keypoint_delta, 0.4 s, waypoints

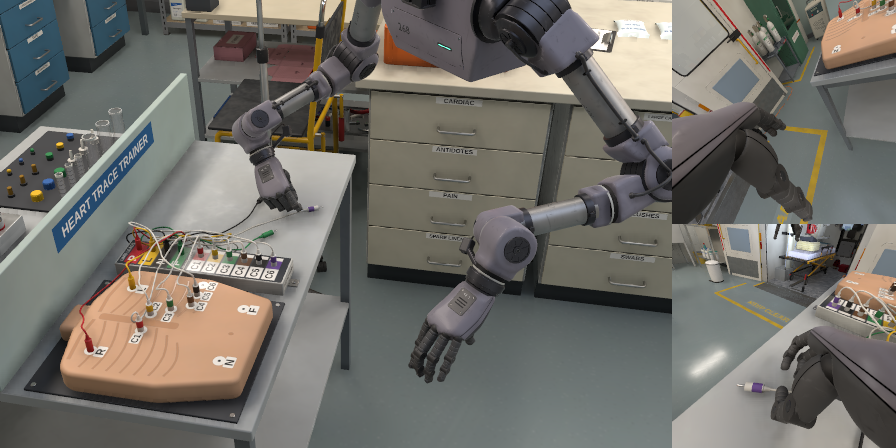R -103 1015 1592, 46 87 15, 12 11 -99, 12, tips 15 28 108, 23 65 110, 5 44 74, -11 40 66, -27 38 59. L 178 904 948, 0 100 0, 83 0 56, 96, tips 15 12 123, 26 -105 124, 5 -106 125, -16 -106 122, -40 -102 103. Base. Camera 1044, 0 56 83, 100 1 0

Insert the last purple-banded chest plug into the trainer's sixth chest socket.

R524518518506499494501500484t500500500i500500500m500500500r500500501l500500500 L500500500 B500500500
